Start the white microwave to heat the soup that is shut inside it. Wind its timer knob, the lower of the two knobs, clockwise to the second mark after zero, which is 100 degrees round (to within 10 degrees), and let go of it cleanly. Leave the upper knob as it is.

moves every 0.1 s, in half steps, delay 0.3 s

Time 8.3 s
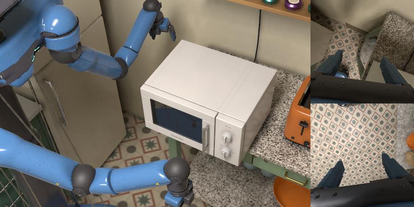C547 R499815425500600500554500584094e424782437 L492824661518595524593491465094e440802588

hold
L496496500500494500500
L490488498500484500500
L487482497501474502500
L485478497501468502500
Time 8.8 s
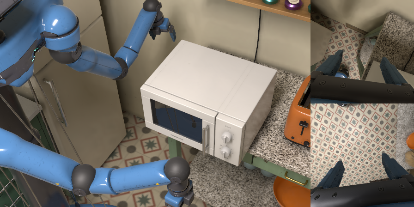C547 R499816425500600500554500584094e424782437 L492824661518595524593491465094e440802588

L486476498503464501500
R499498498499500498500 L489478496504462503500
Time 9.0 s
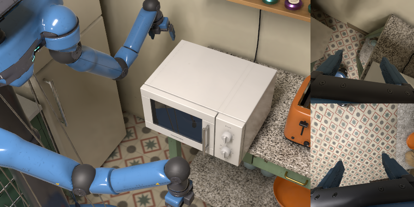C547 R499816425500600500554500584094e424782437 L490823661516595525596491472094e440802587

R501498497 L494478496504462503500
R501500497501500497500 L498478496504462503500
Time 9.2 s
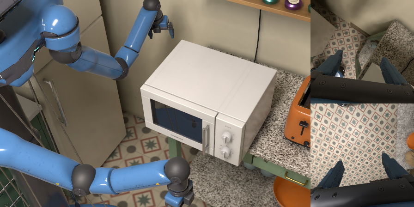C547 R499816425500600500554500584094e424782437 L489820660512595528599492485094e441802587

R501500497 L503478496506462504500
R500500496499502498500 L508478494506464504500
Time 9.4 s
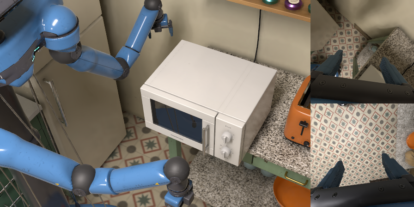C547 R499815425501600500554500584094e424782437 L488818660507595530600493500094e442802587

R502498495498502496500 L514478493509464504500
R502500495499500494500 L519476493510464506500
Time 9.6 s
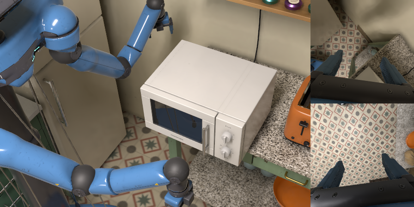C547 R499815424502600500554499584094e424783437 L488815660502594533599493514094e443801587

R504500494499500494500 L528476488512466505500
R503498492499502494500 L535474485516466505500
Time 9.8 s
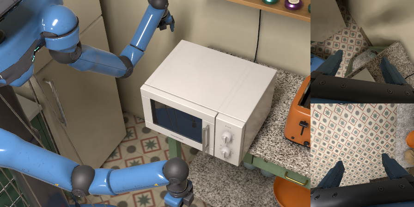C547 R500815424502600500554499584094e424783437 L489813659496594535596494527094e446800586

R502498490499502494500 L545472477520468508500
R504498489498502492500 L556468469522472509500
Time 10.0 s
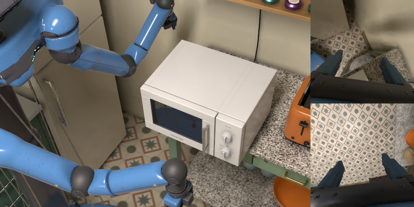C547 R500815423505600499554498584094e423784437 L491810658489592538591495540094e450798586

R505498488498502492500 L567466459524476508500
R504498487499502489500 L574466451527482509500
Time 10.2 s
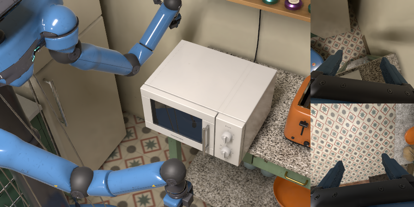C547 R500815422507600499555497584094e422785436 L496808656482589542586493551094e454796585

R503496485499502489500 L576466441529488508500
R503496487497502490500 L575468435529494508500
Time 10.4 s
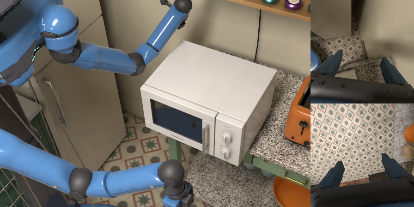C547 R501815421510599498555496583094e422786436 L502804652474584547580491559094e460793582

R503496487497502490500 L570470431526500507500
R501496488499502489500 L568472425525504505500
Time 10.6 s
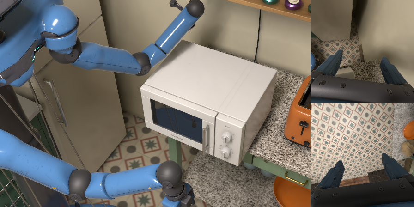C547 R501815420514599497556494583094e421787436 L511800647468578554577487563094e466790578

R501494488499502489500 L564474423522508504500
R501494488497502490500 L559476418522510504500
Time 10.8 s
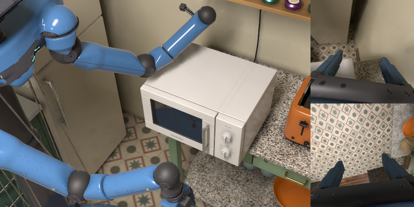C547 R502814418518598496556493583094e419788435 L519797639465571562576483563094e472787573

R501494488497502490500 L556478416522512504500
R501494488497502490500 L553482410520514503500
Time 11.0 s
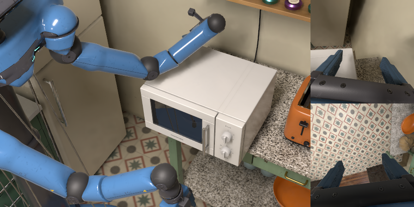C547 R502814417522597496556491582094e418790435 L526794631465564569577478559094e476786567

R501492488497502490500 L548482408517514503500
R499492489498502492500 L544484406517516503500
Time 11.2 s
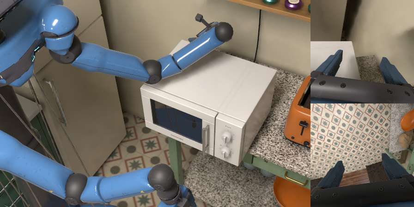C547 R502813416525597495557490582094e417791435 L533791621467557575580475554094e479785560

R499494489498502492500 L538488402517516503500
R499494489498502492500 L532490401516516501500
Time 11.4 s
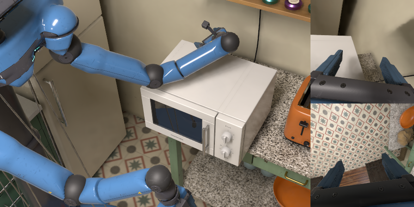C547 R502813414529595493557488581094e416792434 L538790611471551581583472548094e480785554

R499492489497502490500 L527490399513516500500
R497492490497502490500 L522492397513518500500
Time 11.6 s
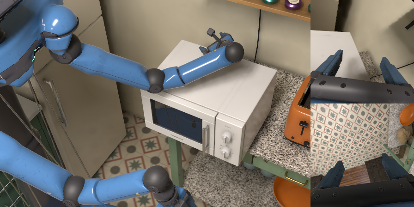C547 R502812413532594493557487581094e415793434 L543788601475545586586470541094e481784547

R497492490498502492500 L515494396513518500500
R498492492498502492500 L510498396512518501500
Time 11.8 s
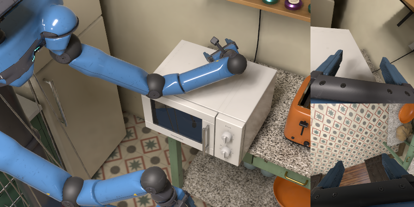C547 R502811412535593491557486581094e414794434 L547787589481540590589468533094e481785540

R498492492498502492500 L506500396511516499500
R498492492499502494500 L500502394511516499500
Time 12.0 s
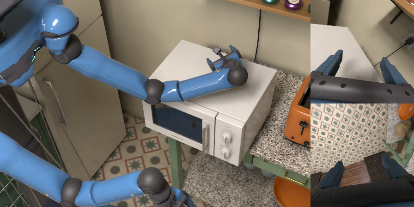C547 R502811411538592490557485580094e412796434 L549786578487535593591466525094e480786534

R498492492499502494500 L496504394511518499500
R496494493499500494500 L490508397510518497500
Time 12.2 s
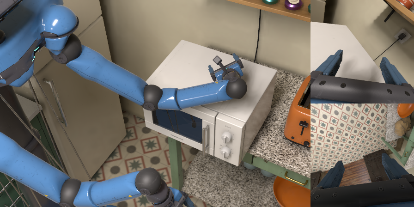C547 R502810410541591489557483580094e411796434 L550786566493531595592465518094e478787528

R497494495497500495500 L486512397509516495500
R497492495497502495500 L483514396511516495500
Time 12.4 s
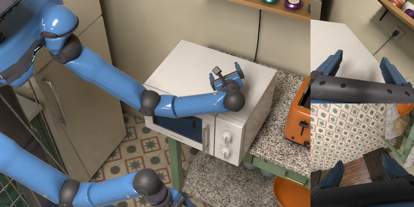C547 R502809409543590489558482580094e410797433 L550786554500527596593464510094e476788522

R497494495499502494500 L480520398511518495500
R497496495 L479526401510518493500
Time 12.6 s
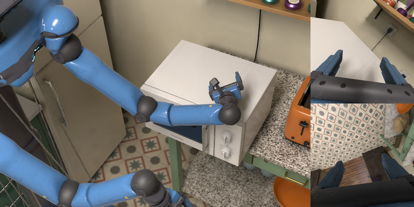C547 R501808408545589488557481580094e410798433 L548787543507523597593463503094e473790516

R499496498499500498500 L479534405510518493500
L480542407509518491500
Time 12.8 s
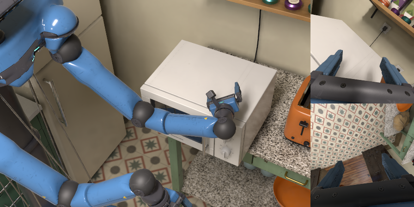C547 R501807408547587487558481580094e409799433 L546789531513519597592461495094e469791511

R500500500 L483554414510520488500
L488564423510522488500
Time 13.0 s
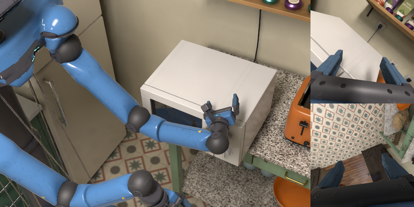C547 R501807407548587487557480579094e408799433 L544792520521515597590458487094e465793506

L492578437511524490500
L498590452508524489500
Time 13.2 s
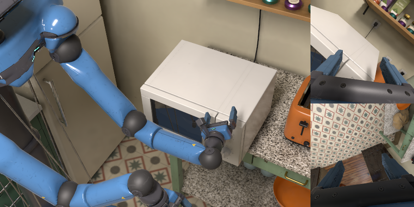C547 R501807407548587487557480580094e408799433 L542798510528511595587456479094e462794502

L501592470504522494500
L501584484501518497500
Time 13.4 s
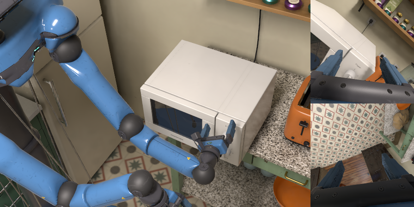C547 R501807407548587487557481580094e408799433 L541805502537505593583453470094e459794499

L500570496499514498500
L498554501499510498500
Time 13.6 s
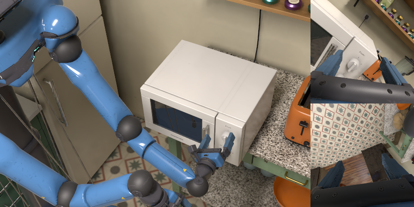C547 R501807407548587487557481580094e408799433 L540816497545500589578451461094e457794497

L497534504498506501500
L500512500498504501500
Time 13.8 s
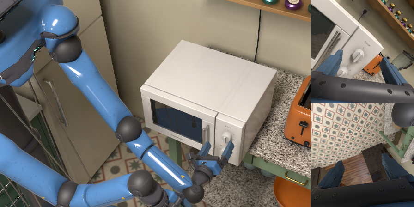C547 R501807407548587487557481580094e408799433 L540825496550499586575451456094e457793495

L500502500
hold
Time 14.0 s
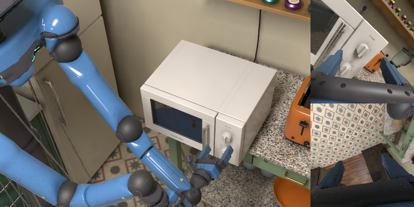C547 R501807407548587487557481580094e408799433 L540830496553499585573450453094e457792494

hold
R500504500 L500504500e502502499
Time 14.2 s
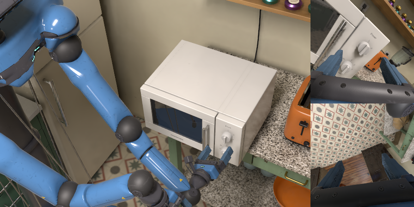C547 R501807407548587487557481580094e408799433 L540831496554500584573450453094e457793495

R500516500e498518501 L500516500e502514499
R498530501e498534501 L500532500e502530499
R498544501e498544501 L500544500e506532495
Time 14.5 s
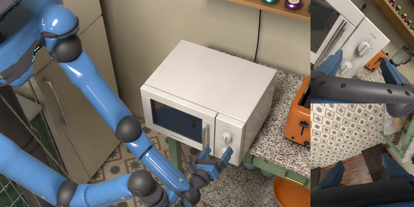C547 R501807407548587487557481580094e408799433 L540831496554500584573450453094e457793495

R500550500e496546502 L500550500e515518486
R502548499e496542502 L500546500e515514486
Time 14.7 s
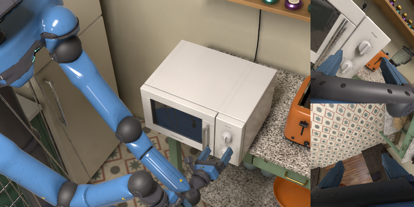C547 R501809407548587487557480580094e408801433 L540832496554500584573450453094e457794495

R500538500e500538500 L500538500e503532496
R498534501e500538500 L500536500e502536499
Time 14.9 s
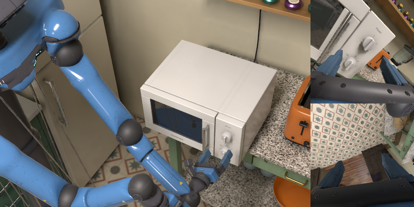C547 R501814407548587487557481580094e408806433 L540837496554500584573450453094e457798494

R498534501e500538500 L498536501e498540501
R500534500e500538500 L500534500e496542502
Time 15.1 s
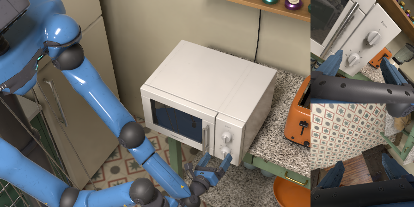C547 R501819407548587487557481580094e407810433 L540843496554500584573450453094e459799493

R500536500e500538500 L500536500e500538500
R500532500e502538499 L500532500e494548505
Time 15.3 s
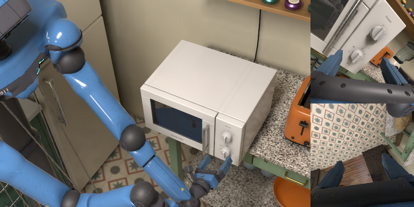C547 R501823407548587487557480580094e407814433 L540847496554500584573450453094e459803493

R500522500e504532498 L500520500e483562515
Le488540511
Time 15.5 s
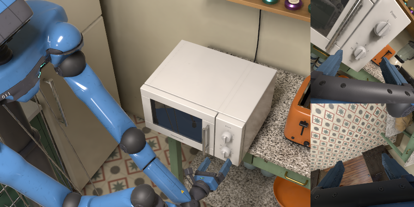C547 R501827407548587487557480580094e407818433 L540851496554500584573450453094e459808493

R498498501 L498500501
hold
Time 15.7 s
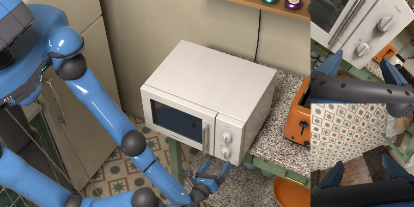C547 R501831407548587487557480580094e408822433 L540855496554500584573450453094e458813493

hold
hold
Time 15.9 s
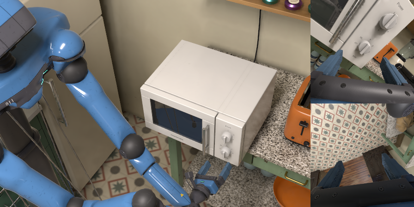C547 R501832407548587487557480580094e408824433 L540856496554500584573450453094e457818495

L511494517500500500470
L522490534
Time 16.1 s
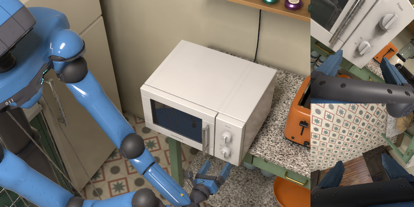C547 R501832407548587487557481580094e408824433 L540856496554500584573450453094e457818495

L526490543500498500500
L524492544
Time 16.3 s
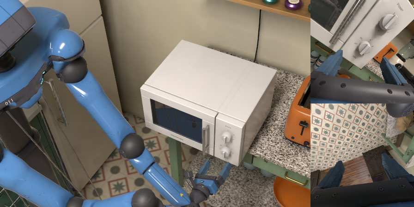C547 R501832407548587487557480580094e408824433 L540856496554500584573450453094e457818495

L523494537
L517498529
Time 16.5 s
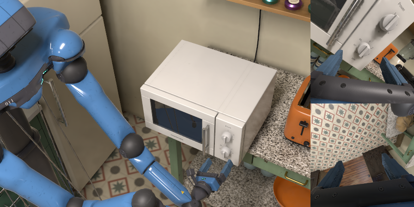C547 R501832407548587487557480580094e408824433 L543855500554500584573450453093e456820498

L513500520
L506500512
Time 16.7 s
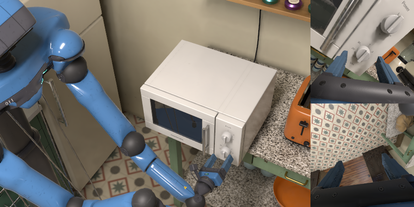C547 R501832407548587487557481580094e408824433 L546854505553500585573450454064e457821501

L504498507
L501500502
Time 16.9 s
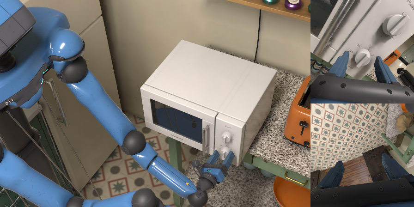C547 R501832407548587487557481580094e408824433 L548853508553500585573450454064e458822503

hold
hold
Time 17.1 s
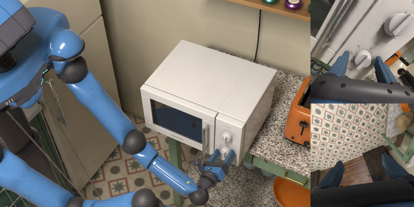C547 R501832407548587487557480580094e408824433 L549854509553500585573450454064e458822504

L500500500500500500460
L500500500500500500460
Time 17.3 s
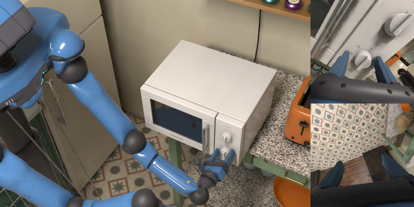C547 R501832407548587487557481580094e408824433 L549854510553500585573450454064e458822504

L498498501500500500460
L498498501500500500460
L500500500500500500460
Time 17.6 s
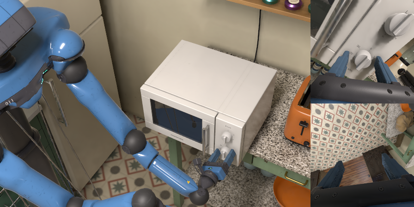C547 R501832407548587487557481580094e408824433 L549854510553500584573450454064e458822503

L498500501500500500490
L498500501502500504490
